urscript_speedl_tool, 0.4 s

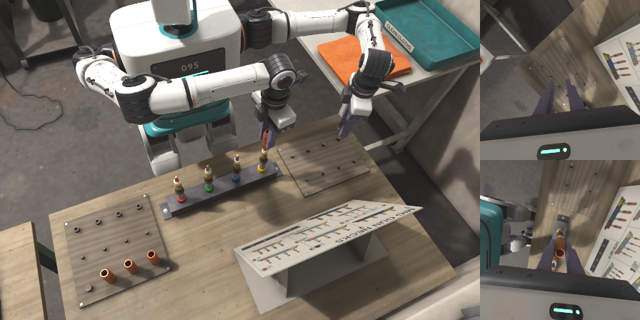R 102 788 548, 0 100 0, 50 0 -87, 25. L 340 822 620, 0 100 0, -13 0 -99, 29. Base. Camera 991, 3 85 52, 100 -3 0

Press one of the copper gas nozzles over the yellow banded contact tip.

speedl(in_tool([0.000, 0.000, 0.062, 0.00, 0.00, 0.00]), a=5) # right
rq_move(255) # right
speedl(in_tool([0.000, 0.000, 0.000, 0.00, 0.00, 0.00]), a=5) # left
rq_move(196) # left
set_base([0.000, 0.000, 0.000])
